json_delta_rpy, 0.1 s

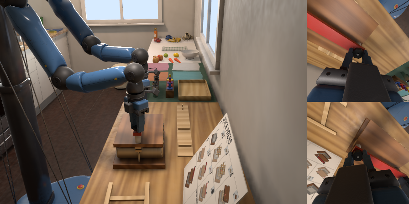R 550 -368 191, 0 1 -100, -68 74 0, 31. L 553 -124 193, 0 1 -100, -41 91 1, 31. Base. Camera 654 -1320 709, -4 92 -40, 100 3 -3

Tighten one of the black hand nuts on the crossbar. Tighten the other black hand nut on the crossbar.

{"right": {"rotation": {"roll": 0.0, "pitch": 0.0, "yaw": -11.3}, "grip": 0.01}, "left": {"rotation": {"roll": 0.0, "pitch": 0.0, "yaw": -11.3}, "grip": 0.01}}
